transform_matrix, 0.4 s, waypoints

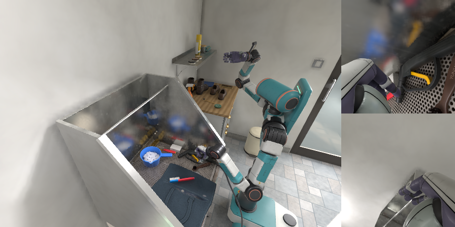R 369 -61 1549, 6 99 14, 100 -5 -7, 93, tips 15 -10 122, 21 103 119, 4 105 123, -13 105 119, -28 101 98. L 432 307 931, 42 21 -88, -48 88 -2, 19, tips 15 -21 122, 15 -75 123, 7 -36 87, -9 -31 79, -18 -32 71. Camera 249 1097 1802, 38 -75 -54, -90 -44 -1
right matrix: 0.060 0.996 0.062 0.369 -0.144 -0.053 0.988 -0.061 0.988 -0.068 0.140 1.549; gripper: 0.093; thumb: 0.015 -0.010 0.122; index: 0.021 0.103 0.119; middle: 0.004 0.105 0.123; ring: -0.013 0.105 0.119; little: -0.028 0.101 0.098
left matrix: -0.772 -0.480 0.417 0.432 -0.431 0.877 0.211 0.307 -0.467 -0.017 -0.884 0.931; gripper: 0.019; thumb: 0.015 -0.021 0.122; index: 0.015 -0.075 0.123; middle: 0.007 -0.036 0.087; ring: -0.009 -0.031 0.079; little: -0.018 -0.032 0.071

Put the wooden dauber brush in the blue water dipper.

right matrix: 0.059 0.996 0.062 0.370 -0.143 -0.053 0.988 -0.061 0.988 -0.067 0.140 1.549
left matrix: -0.778 -0.472 0.415 0.433 -0.416 0.881 0.225 0.305 -0.471 0.002 -0.882 0.926; index: 0.015 -0.074 0.124; ring: -0.009 -0.031 0.078
